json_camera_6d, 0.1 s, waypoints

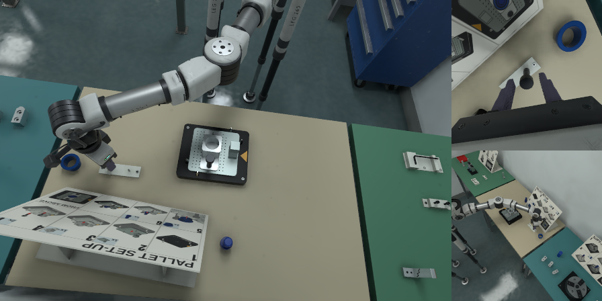R -344 30 726, -11 41 90, -82 -55 15, 47. Base. Camera 777, 11 -41 -90
{"arm": {"position": [-0.344, 0.030, 0.726], "rotation": [-0.557, 0.726, -0.403, -0.823, -0.549, 0.148], "gripper": 0.047}, "base": [0.000, 0.000, 0.000]}

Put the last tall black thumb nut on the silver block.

{"arm": {"position": [-0.344, 0.030, 0.726], "rotation": [-0.562, 0.724, -0.400, -0.820, -0.553, 0.151], "gripper": 0.008}, "base": [0.000, 0.000, 0.000]}
